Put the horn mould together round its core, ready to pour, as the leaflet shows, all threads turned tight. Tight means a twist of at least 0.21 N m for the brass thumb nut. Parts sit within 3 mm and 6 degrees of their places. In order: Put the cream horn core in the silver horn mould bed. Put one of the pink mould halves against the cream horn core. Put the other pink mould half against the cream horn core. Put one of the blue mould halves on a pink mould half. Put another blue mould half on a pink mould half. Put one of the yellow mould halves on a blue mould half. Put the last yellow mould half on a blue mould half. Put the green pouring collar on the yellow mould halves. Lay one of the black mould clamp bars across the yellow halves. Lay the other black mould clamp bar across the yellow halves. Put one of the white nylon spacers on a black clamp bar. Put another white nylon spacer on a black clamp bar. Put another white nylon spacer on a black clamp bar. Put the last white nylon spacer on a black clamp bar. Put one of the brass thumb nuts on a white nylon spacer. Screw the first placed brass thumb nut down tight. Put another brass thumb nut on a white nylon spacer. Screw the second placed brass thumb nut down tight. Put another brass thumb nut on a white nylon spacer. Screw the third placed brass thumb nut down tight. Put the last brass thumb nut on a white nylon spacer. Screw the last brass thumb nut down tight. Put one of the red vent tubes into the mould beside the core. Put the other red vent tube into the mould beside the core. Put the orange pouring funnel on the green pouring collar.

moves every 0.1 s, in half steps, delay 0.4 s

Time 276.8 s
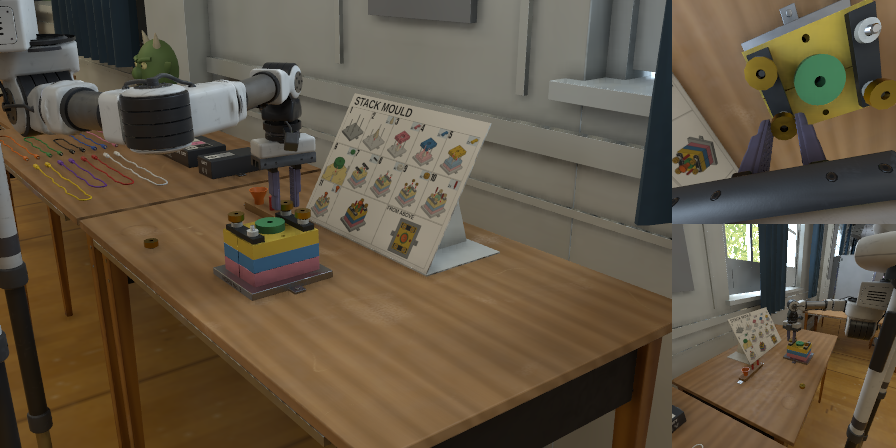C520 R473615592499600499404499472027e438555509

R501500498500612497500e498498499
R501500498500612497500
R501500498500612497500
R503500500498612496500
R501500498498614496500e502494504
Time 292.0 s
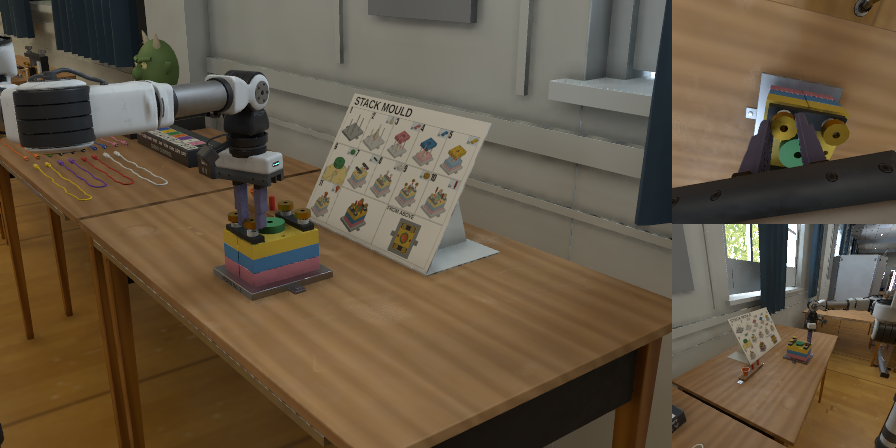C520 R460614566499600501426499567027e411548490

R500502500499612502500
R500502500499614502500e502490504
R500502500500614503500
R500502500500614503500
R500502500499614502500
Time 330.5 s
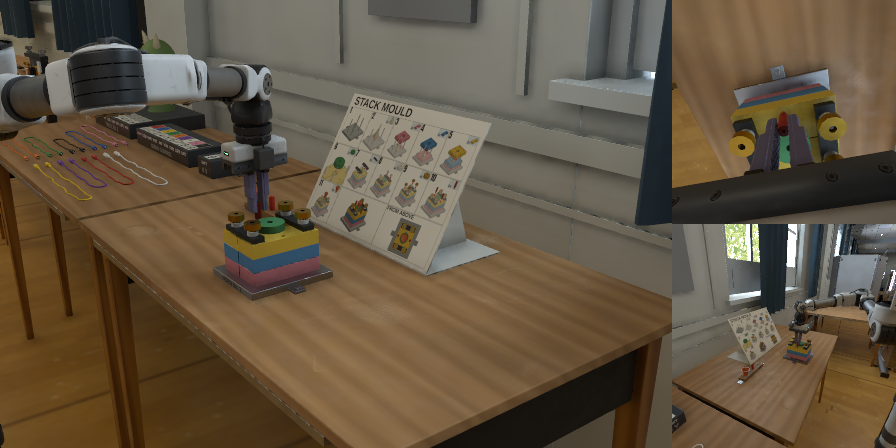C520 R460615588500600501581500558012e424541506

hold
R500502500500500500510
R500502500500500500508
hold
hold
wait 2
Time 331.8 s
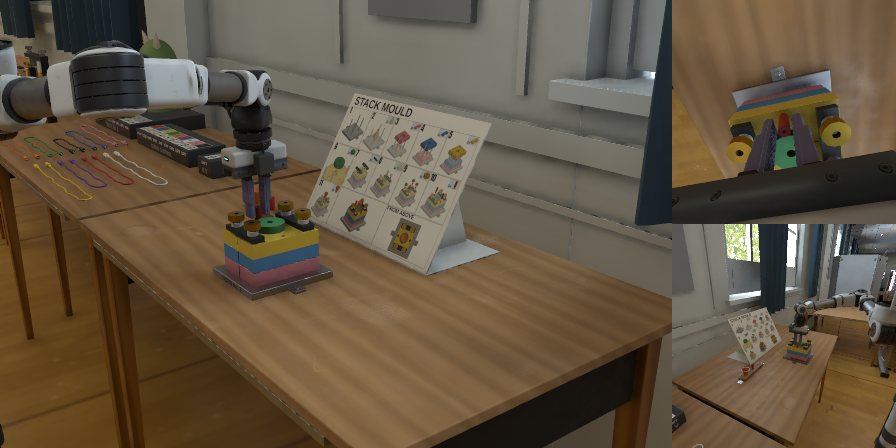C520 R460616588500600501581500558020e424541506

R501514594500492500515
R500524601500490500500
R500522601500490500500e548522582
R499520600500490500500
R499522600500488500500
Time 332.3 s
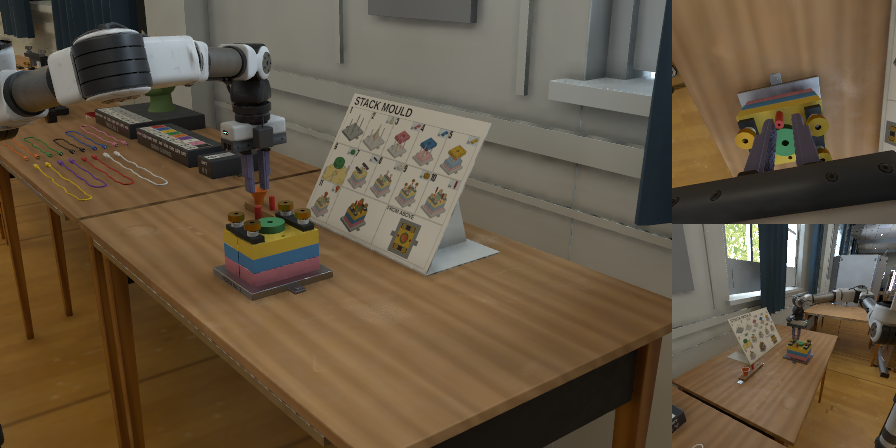C520 R460607597500600501580500560020e429537515

R500522601501488498500
R500522601501488498500
R499522600500488500500
R499522600500488500500
R500524598501490498500
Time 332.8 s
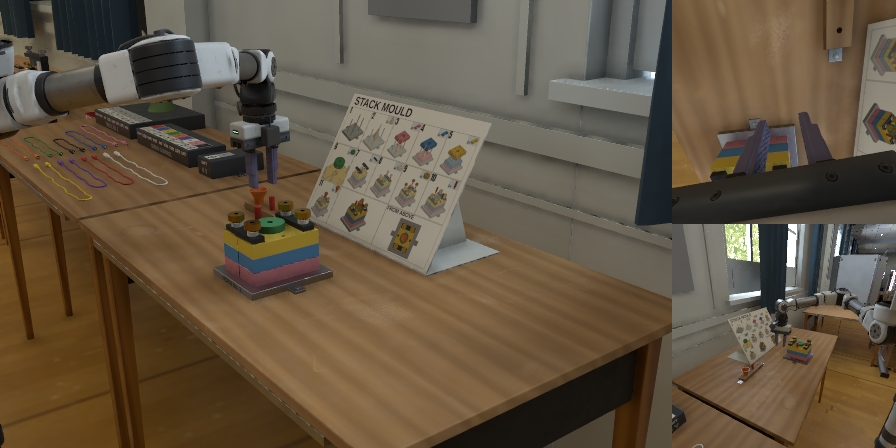C520 R460613624500600500573500568035e440542539

R500524591501492498500
R499524580500492500500
R501522561
R501520541501498498500
R500514523501498498500
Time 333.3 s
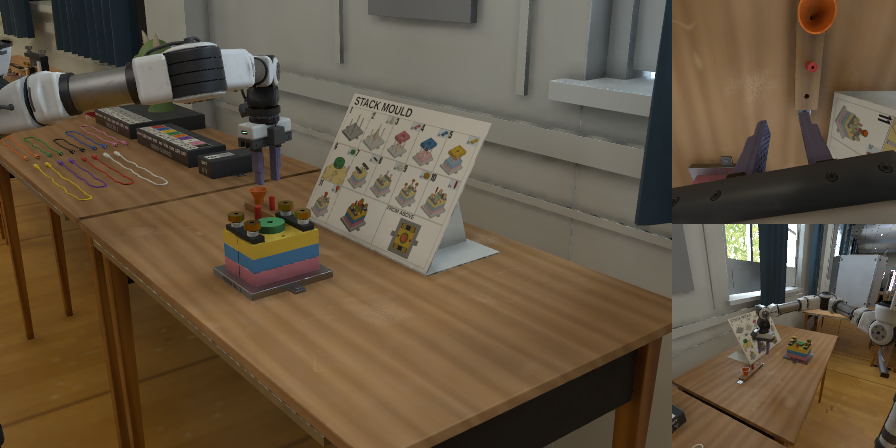C520 R459619650500600500566500575035e443548564

hold
hold
hold
R501514498
R501528496
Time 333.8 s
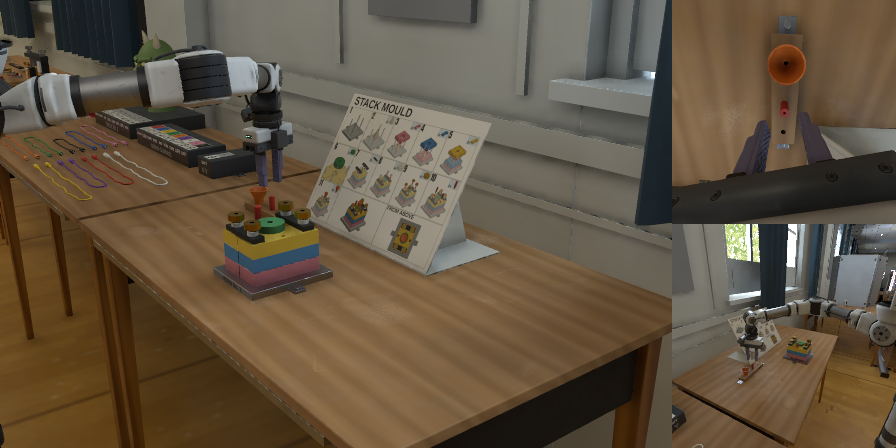C520 R459624663500600500563500577035e442551575

R501538496
R501536498
R500532500
R500526500
R500518500
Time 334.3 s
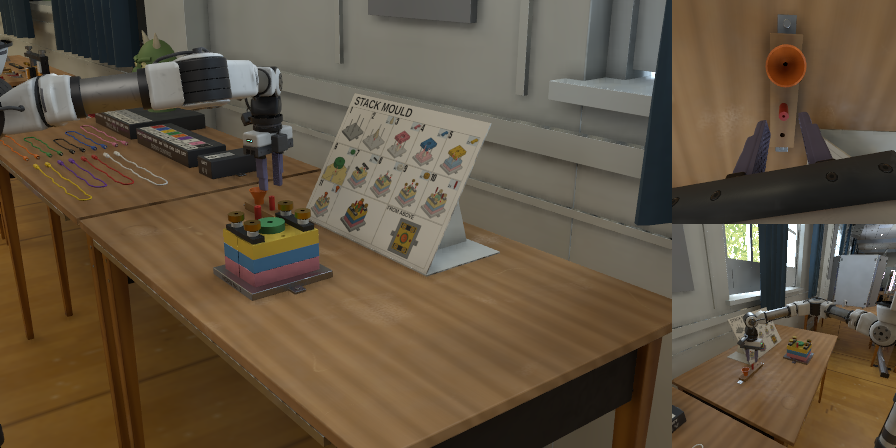C520 R459628662500600500563500577035e443554574

R500512500
hold
R500502500
R500500500500500500465
hold
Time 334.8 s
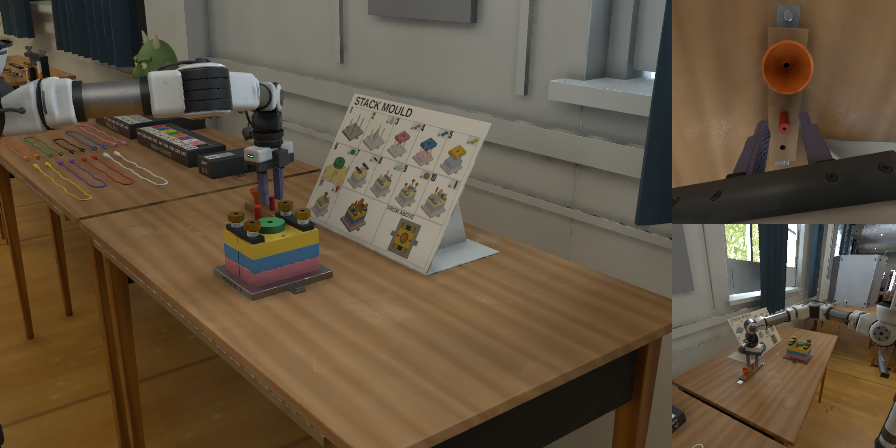C520 R460635662500600500563500577035e443557575

hold
hold
hold
hold
hold
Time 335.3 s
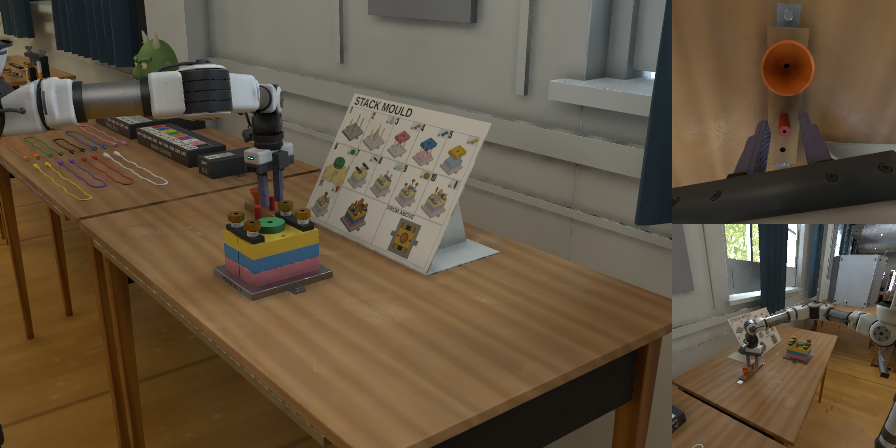C520 R459636662500600500563500577019e443557575

hold
R500486500
R501470498
R499442492500502500500
R497420478500506500500
R496416449500510500500
R494428422500512500500
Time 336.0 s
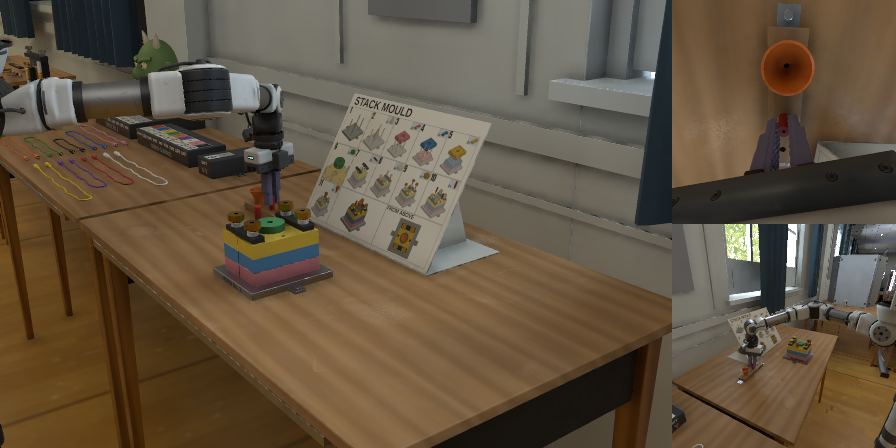C520 R459635662500600500563500577012e443557575

R492444405499514502500e497468402
R491456397499518502500e493476398
R495466392500520503500e485474395
R500472389499520502500
R506478388499520502500
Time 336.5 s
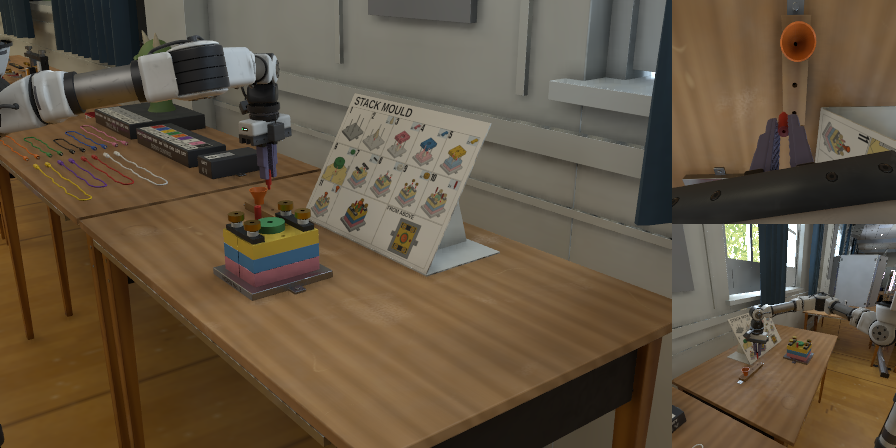C520 R459617652501600500568499573012e443545563

R513482389499520502500
R517486389499520502500
R521490390499520502500
R526492391500520500500
R529492391500518500500e456502423
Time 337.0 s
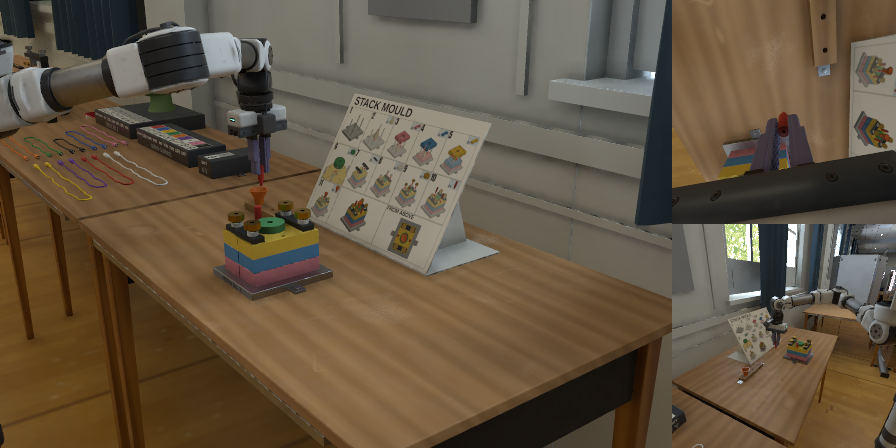C520 R459607621500600500581500559012e436537531

R530494389499518502500
R532496393499516502500
R530498405500512500500
R525498421500510500500
R520500442
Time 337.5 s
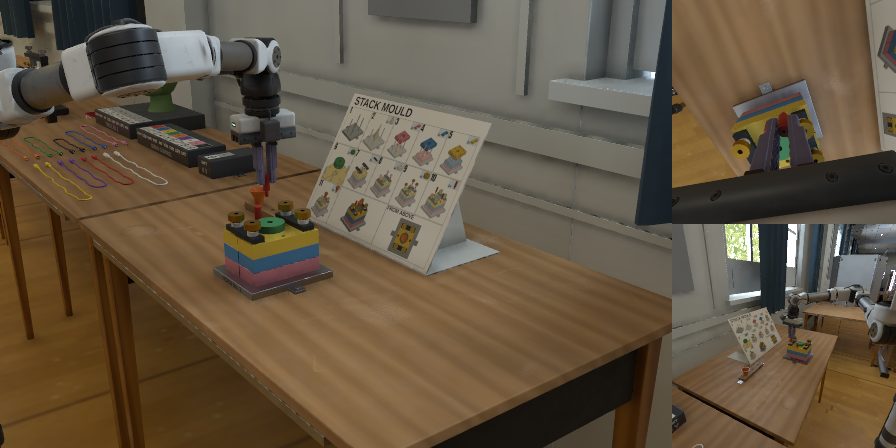C520 R465604592499600500590500544012e425536509

R514500463498504499500
R507500480
hold
hold
hold
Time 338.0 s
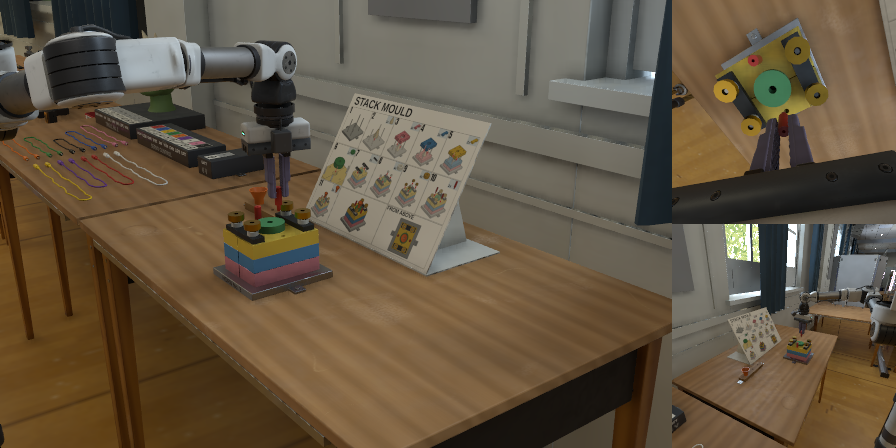C520 R472604571499600500594501535012e417537499

hold
R500516503
R500530503
R502534501
R500530500
R498528499
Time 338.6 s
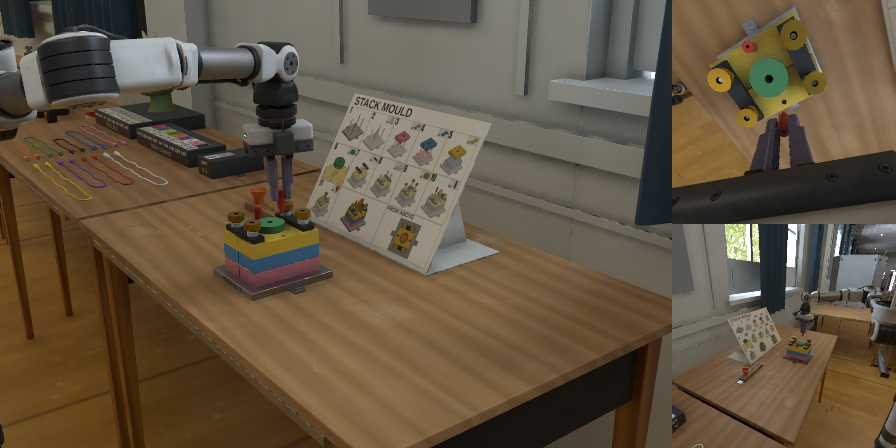C520 R473605570500600500594500534012e417537499

R500522500
R500516500
R500512500
R500510500
R500508500
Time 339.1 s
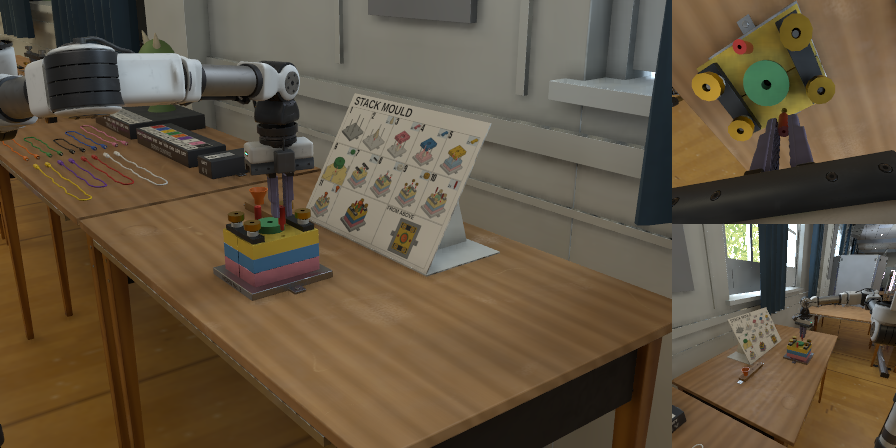C520 R473612570500600500594500534012e418541499

R500510500
R500512500
R500512500
R500510500
hold
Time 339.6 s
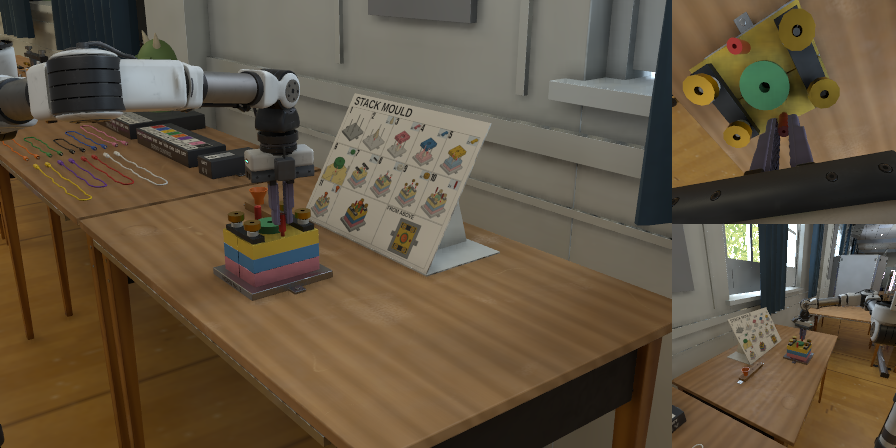C520 R473615570499600500594501534012e418542499

hold
hold
hold
R500502500500500500510
R500502500500500500509
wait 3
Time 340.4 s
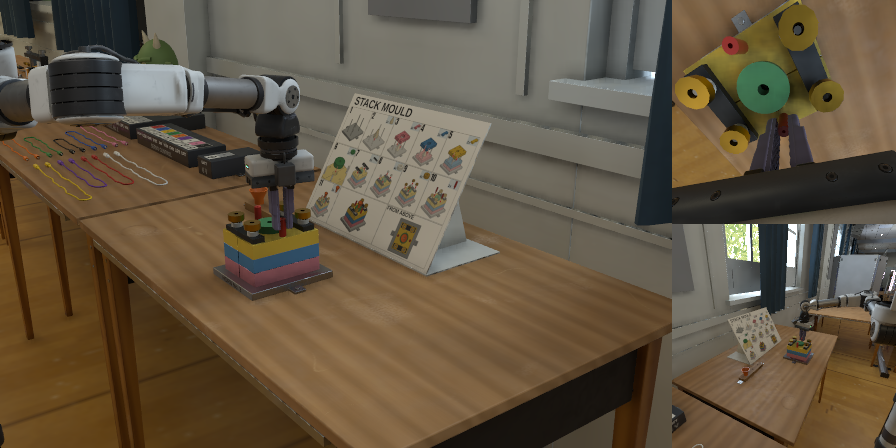C520 R473617570500600500594500534012e419543499

hold
R500492500
R500480500
R500456503
R500426507
R493424532500496500540e505470516
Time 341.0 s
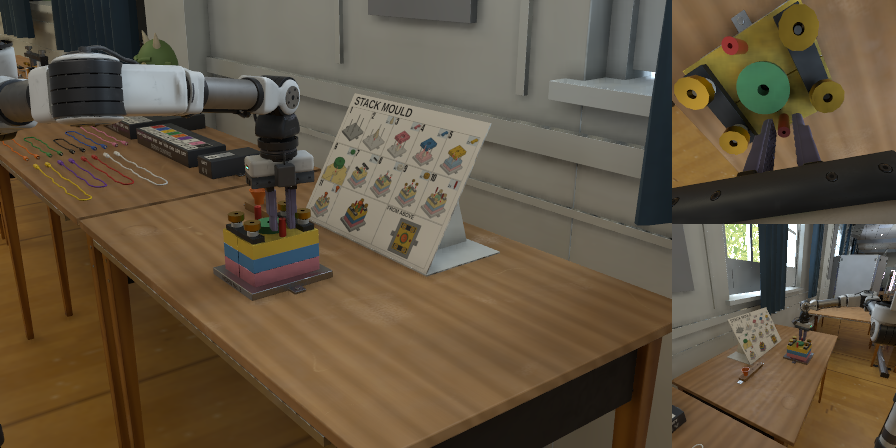C520 R473617570500600500594500534021e419543499

R485452572500492500540
R481486604500488500540
R479504613500486500540
R476514613500486500540
R477518611502484501529
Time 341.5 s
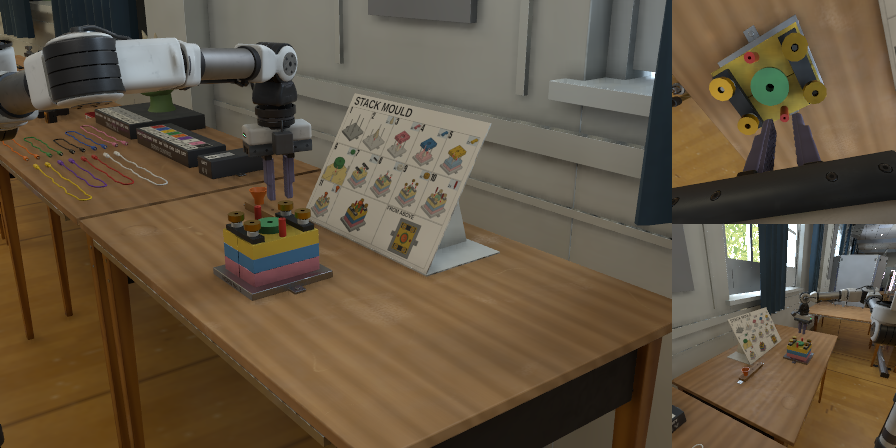C520 R471602577500600500593500537021e420536503

R479522613502482501500
R477524611500482500500
R477524611501482498500
R479522610501482498500e534522590
R479522610501482498500e529522593
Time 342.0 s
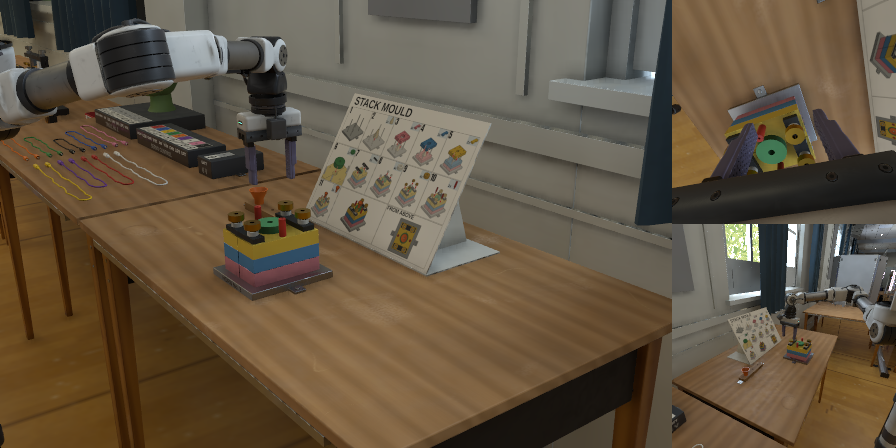C520 R465606607499600500587501550066e433537523

R477524611500480500500e524524600
R477524611500480500500
R477524611500482500500
R477524608501484498500
R477526608501486498500
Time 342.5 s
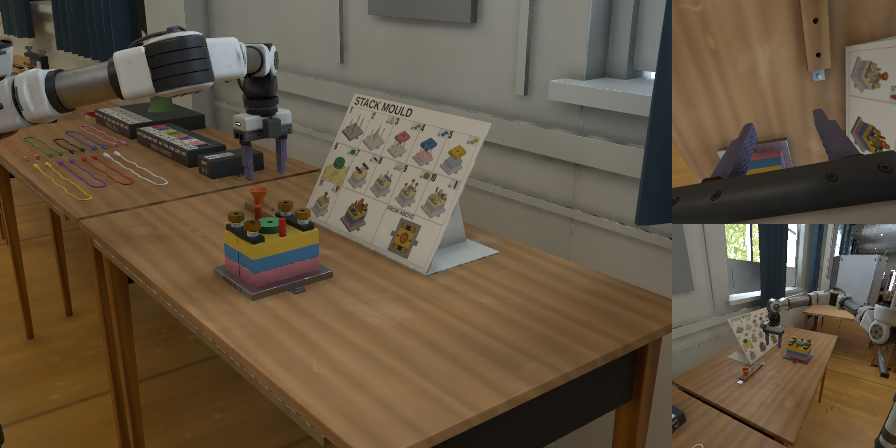C520 R459612636500600500577500564066e442542548

R480526601501488498500
R483526588503490500500
R487526566502494501500
R493524542500496500500
R496518522
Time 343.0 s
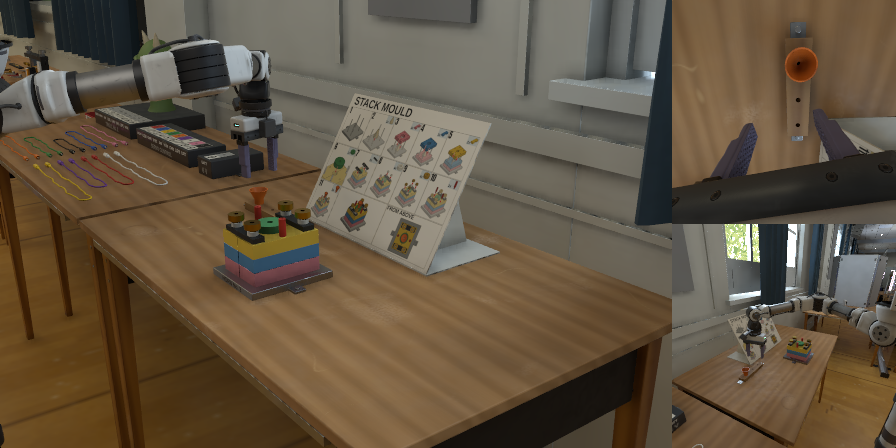C520 R453619665500600499567500574066e442548576

R498508509
hold
hold
R502518497
R502536494
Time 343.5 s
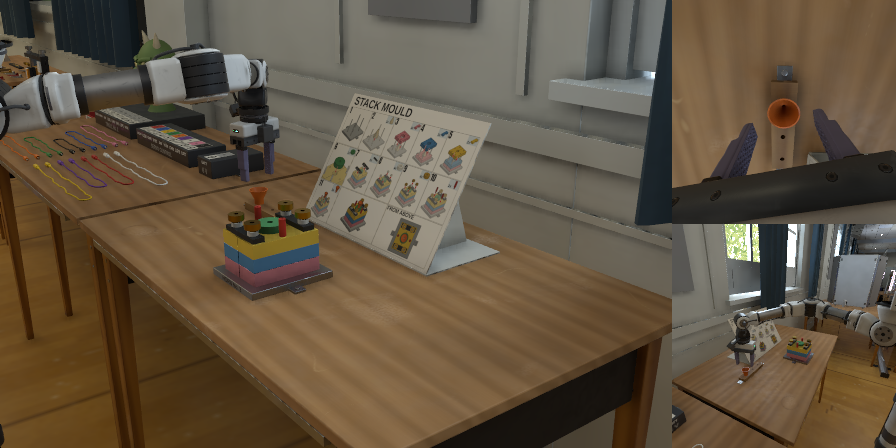C520 R451624675500600499564501577066e440552586

R501542496
R500536500
R500524500
R500516500
hold
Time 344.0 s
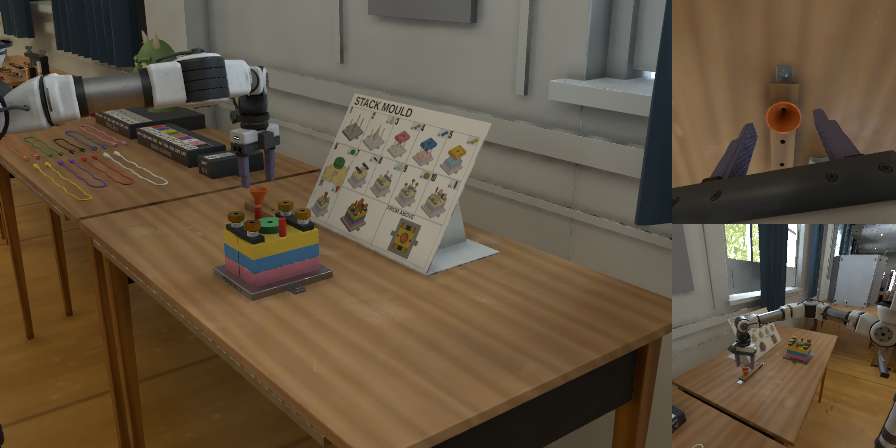C520 R451630674500600500564500576066e440555586

hold
R500500500500500500496
hold
hold
R500500500500500500496
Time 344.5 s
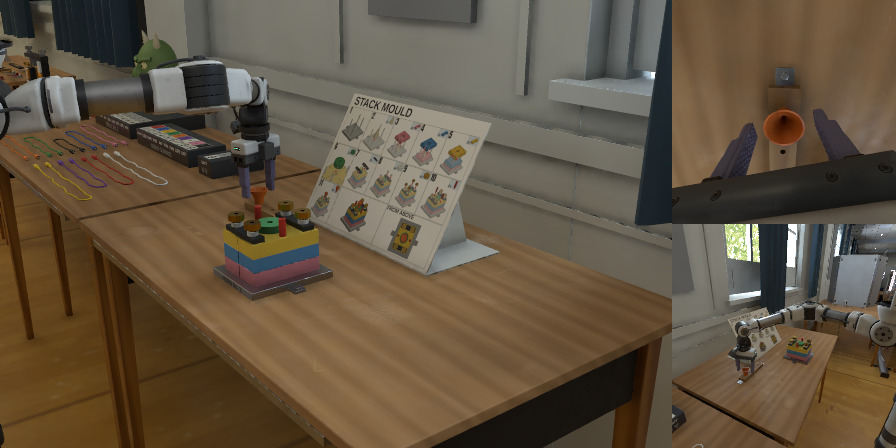C520 R451634674500600500564500577066e440557586

hold
R500500500500500500496
hold
R500500500500500500496
hold
R500500500500500500496
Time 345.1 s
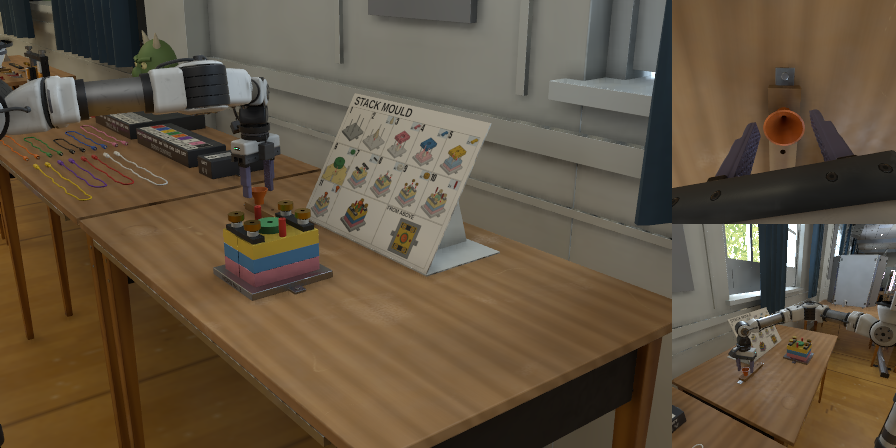C520 R451634674500600500564500577055e440557586

hold
R500500500500500500496
hold
R501500498500500500496
hold
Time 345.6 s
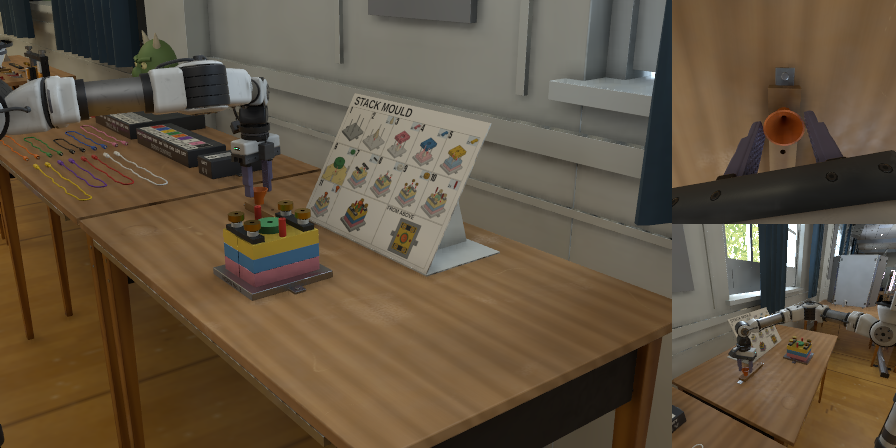C520 R451634674500600500564500577047e440557586

R500500500
hold
hold
R500488500
R501470498
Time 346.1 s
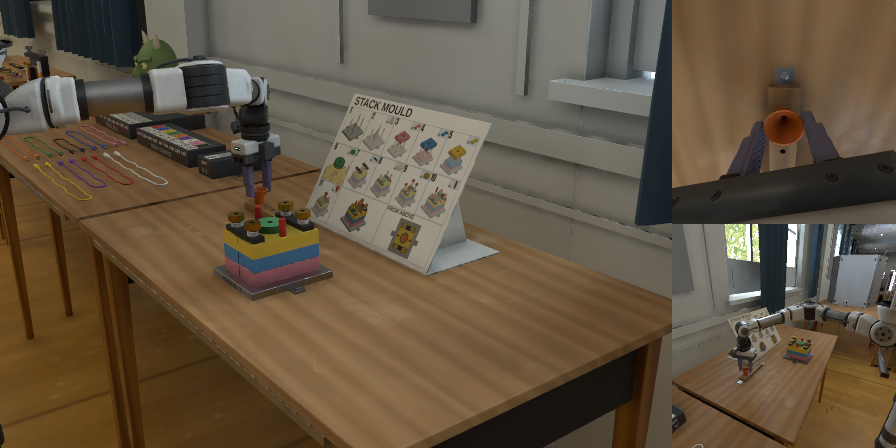C520 R451634674500600500564500577043e440557586

R501440488500502500500
R502420474500506500500
R508422443500510500500
R515438415500512500500
R517456399499514502500
R516466394499516502500
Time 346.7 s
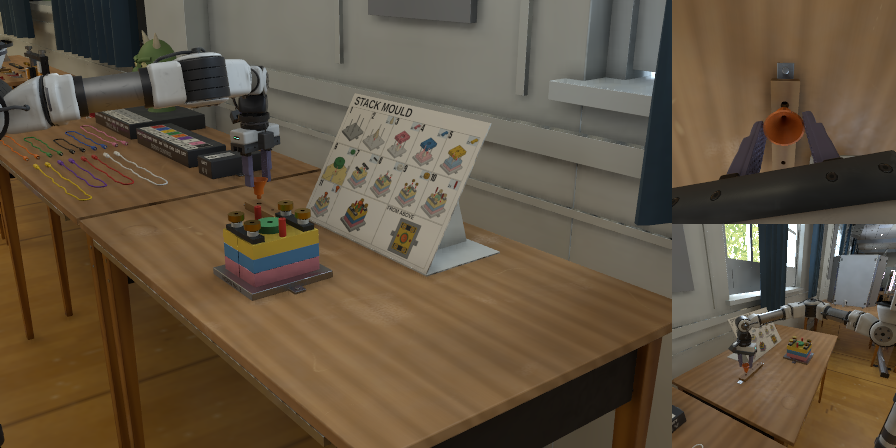C520 R451623672500600500566500575043e441551583

R516476391499518502500e499484393
R517480387499520502500
R517484387499520502500
R518484388500520500500
R517484389500520500500
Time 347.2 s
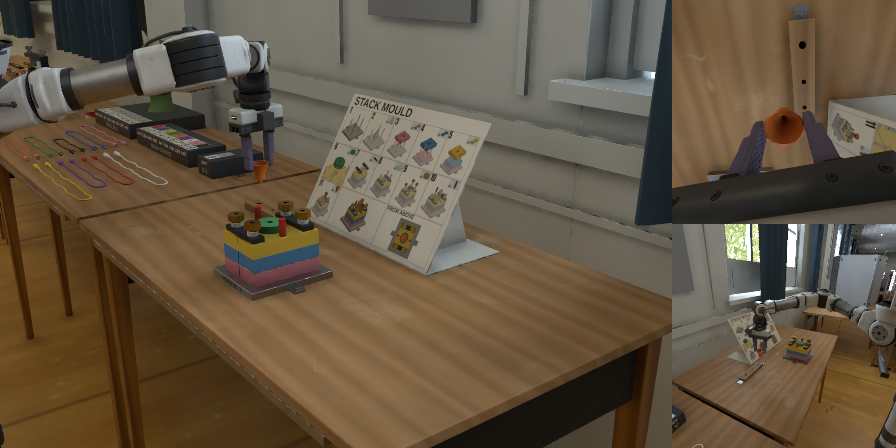C520 R456611646500600500575500566043e442542557

R517482389499520502500
R517484389499518502500
R518484388499518502500
R518484388500516500500
R516484391500516500500e450496418
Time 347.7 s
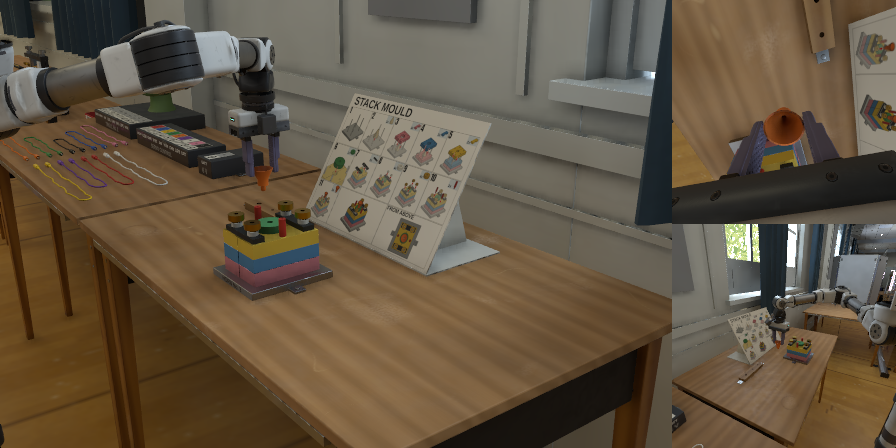C520 R460606617500600500586500551043e436537530

R515486403499512502500
R512488419499508502500
R511490440498506499500
R506494459498504499500
R503498480
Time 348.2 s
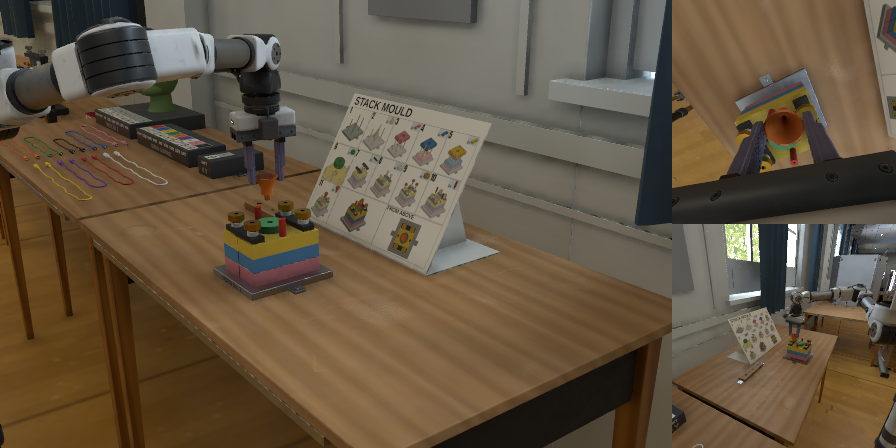C520 R465602588499600500593501538043e424535508

hold
hold
R500500500
hold
hold
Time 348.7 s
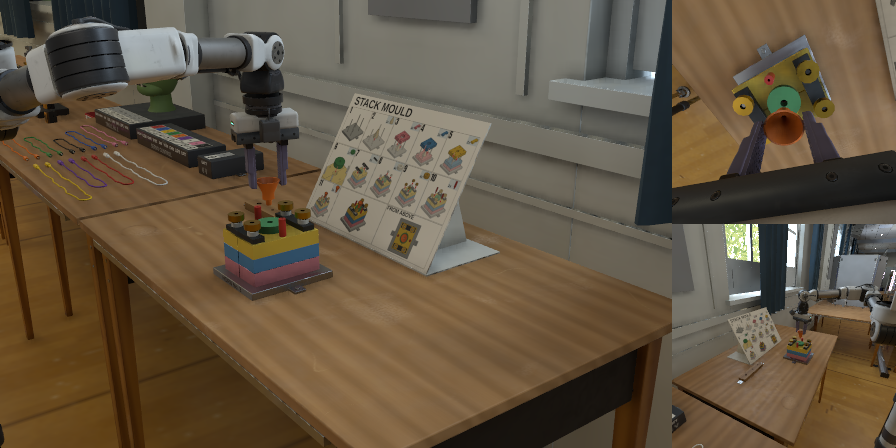C520 R466600579500600500594500535043e419534502

R500516500
R500530500
R500534500
R500528500
R500520500
R500512500
R499508502
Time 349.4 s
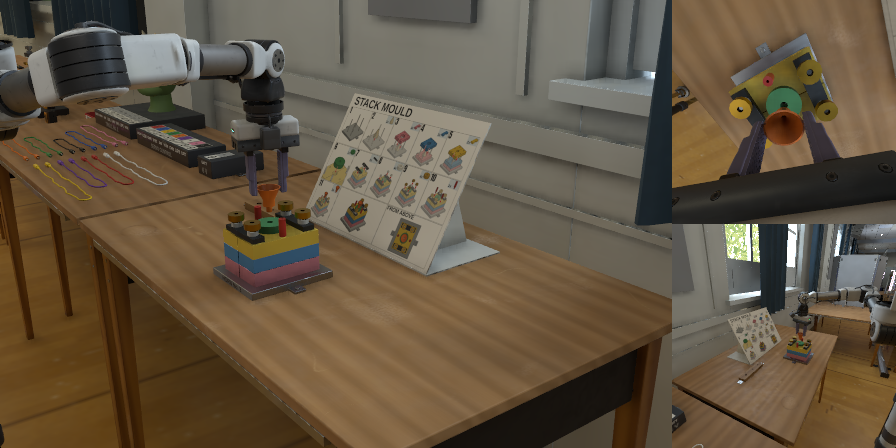C520 R467605579499600500594501535043e420536502

R500508500
R500510500
R500512500
R500512500
R500510500
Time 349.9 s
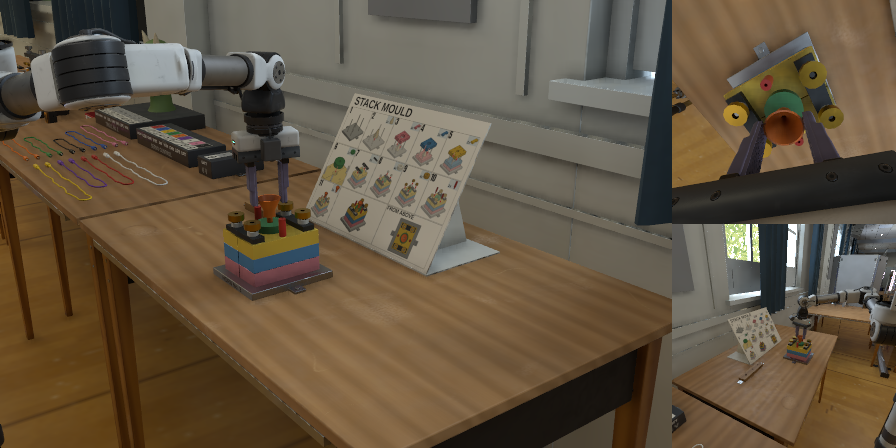C520 R466609579500600500594500535043e420538502

hold
hold
R500500500
hold
R500500500500500500510
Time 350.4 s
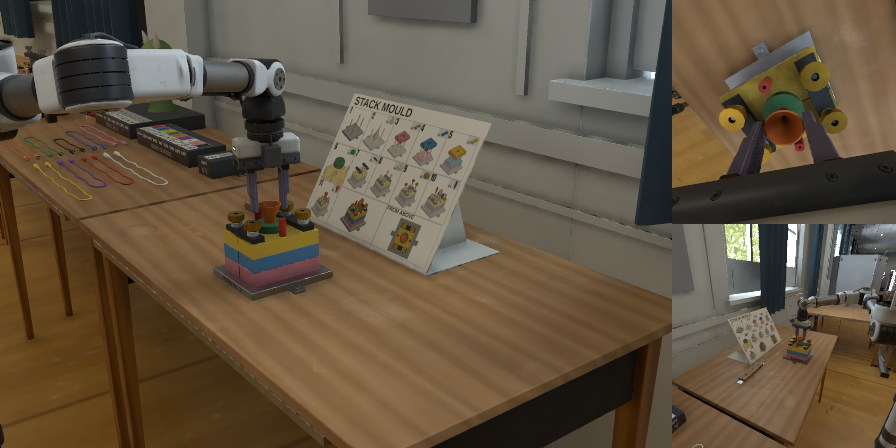C520 R466612579500600500594500535043e420539502

R500500500500500500508
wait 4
R500498500
R500488500
R500472500500500500540
R501442498500500500540
R503416492500500500540
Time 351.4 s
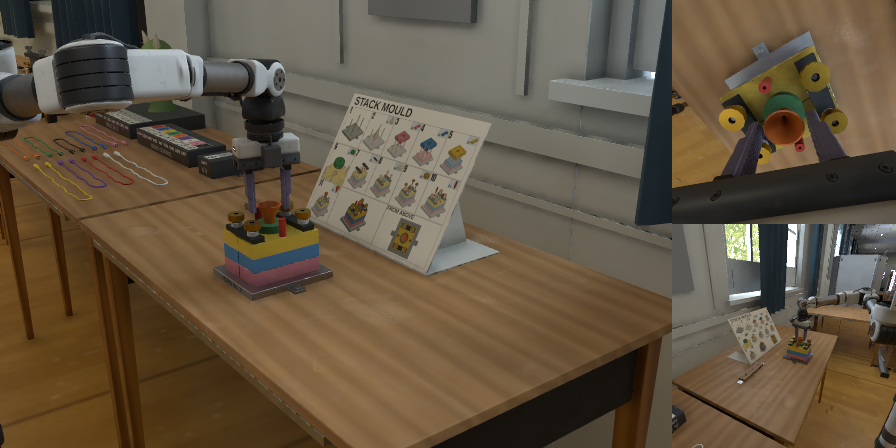C520 R466611579500600500594500535051e420539502

R510406470500500500540e476466489
R518412448500500500540
R520430437500500500540
R521446440500500500526
R517464455
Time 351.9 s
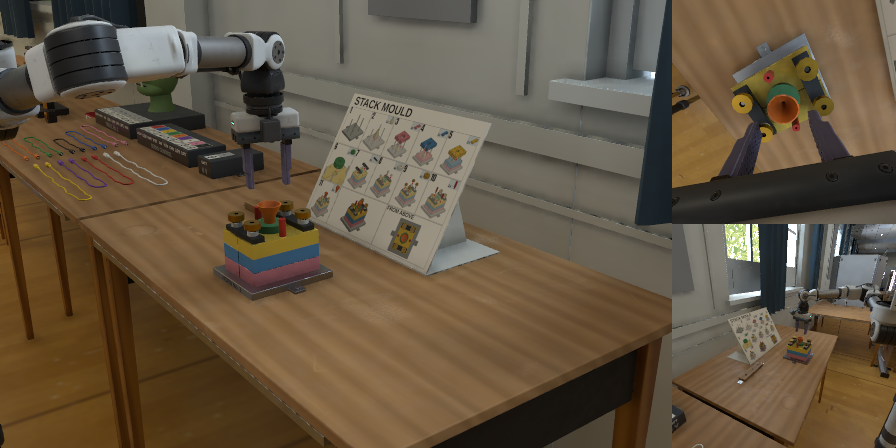C520 R467598578500600500594500535062e418534502

R512478469
R505490484
R502496494
hold
hold
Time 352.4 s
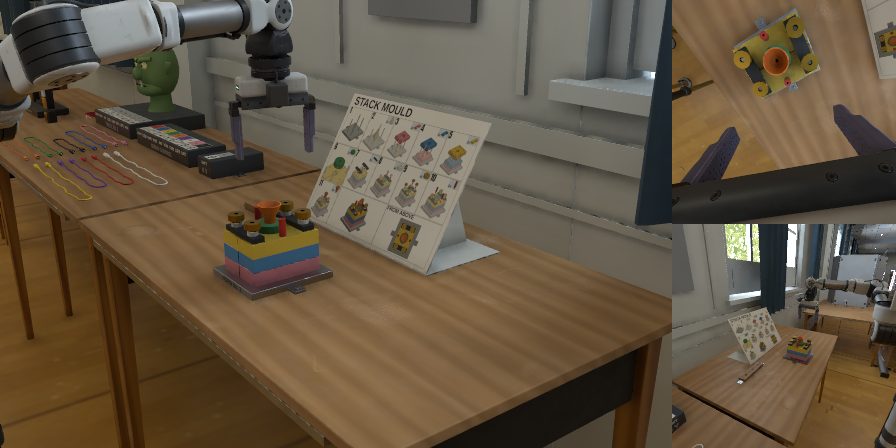C520 R472582563500600500594500535110e411528497

hold
hold
R500502500
hold
hold
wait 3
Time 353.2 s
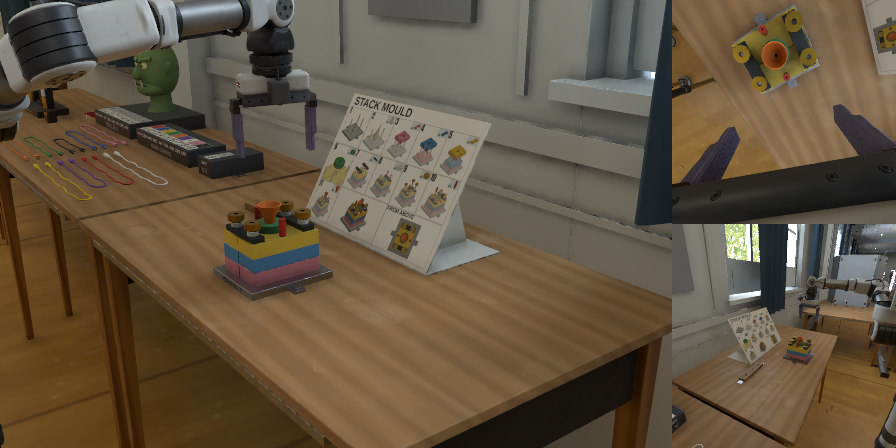C520 R473582563500600500594500535110e410528497

hold
hold
hold
hold
hold
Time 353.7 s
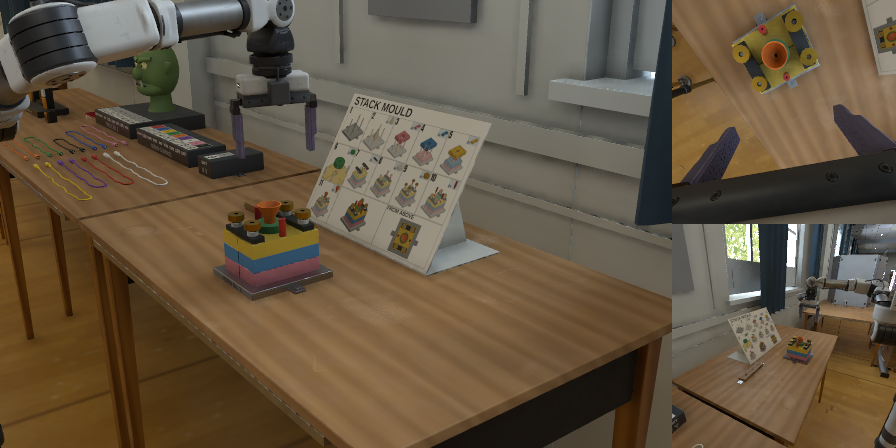C520 R473582563500600500594500535110e410528497

hold
hold
hold
hold
hold
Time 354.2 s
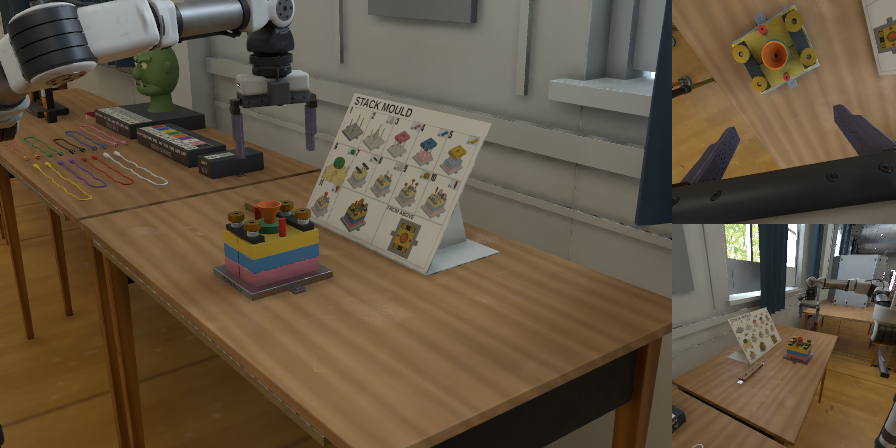C520 R473582563500600500594500535110e410528497

done
